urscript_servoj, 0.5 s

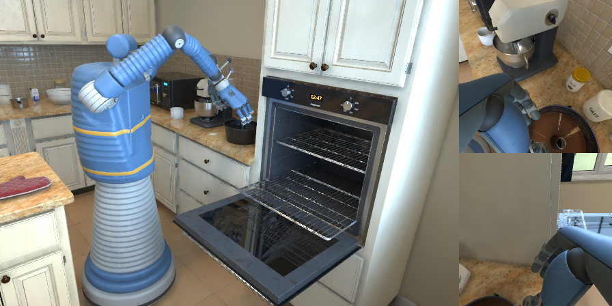R joints 132 -15 52 85 99 55 -23, 705 230 1141, 29 49 -82, 64 -74 -21, 56, tips 27 34 198, 37 116 199, 7 116 199, -22 117 194. L joints 149 51 37 124 95 83 10, 593 432 1166, 58 -13 -80, 44 -78 44, 55, tips 27 -34 198, 37 -115 199, 7 -116 199, -22 -117 194. Torso joints 323. Camera 720 -1713 1625, -5 93 -35, 100 7 4
servoj([2.3083, -0.2594, 0.9099, 1.4833, 1.7291, 0.9542, -0.3948]) # right
rq_move(162) # right
set_thumb([0.027, 0.034, 0.198]) # right
set_index([0.037, 0.116, 0.199]) # right
set_middle([0.007, 0.116, 0.199]) # right
set_ring([-0.022, 0.117, 0.194]) # right
servoj([2.6083, 0.8975, 0.6389, 2.1570, 1.6510, 1.4485, 0.1701]) # left
rq_move(163) # left
set_thumb([0.027, -0.034, 0.198]) # left
set_index([0.037, -0.115, 0.199]) # left
set_middle([0.007, -0.116, 0.199]) # left
set_ring([-0.022, -0.117, 0.194]) # left
set_torso([0.323])

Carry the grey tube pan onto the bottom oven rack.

servoj([2.0562, -0.3647, 0.9492, 1.0876, 1.6122, 0.8737, -0.7734]) # right
servoj([2.5708, 0.9485, 0.5661, 2.0930, 1.6925, 1.4619, 0.3725]) # left
